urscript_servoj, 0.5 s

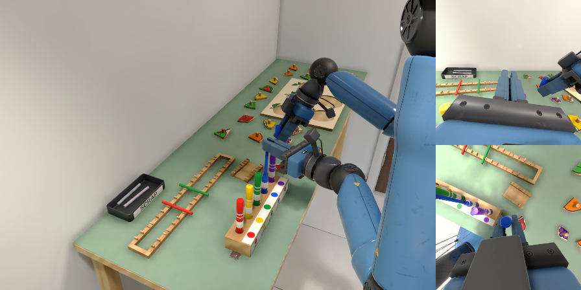R joints -12 10 103 20 -93 -43, 530 -41 149, 24 40 -89, 86 -51 0, 17. L joints -44 -20 109 -89 -48 -90, 465 78 203, 100 8 -3, 8 -100 0, 7. Torso joints 707. Base. Camera -61 659 707, 66 -52 -54, -62 -78 -1
servoj([-0.2119, 0.1732, 1.7911, 0.3483, -1.6194, -0.7428]) # right
rq_move(208) # right
servoj([-0.7636, -0.3558, 1.8969, -1.5513, -0.8432, -1.5666]) # left
rq_move(236) # left
set_torso([0.707])
set_base([0.000, 0.000, 0.0000])

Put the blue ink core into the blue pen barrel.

rq_move(254) # right
servoj([-0.7648, -0.3254, 1.7067, -1.6927, -0.8528, -1.3535]) # left
rq_move(243) # left
set_base([0.000, 0.000, 0.0001])
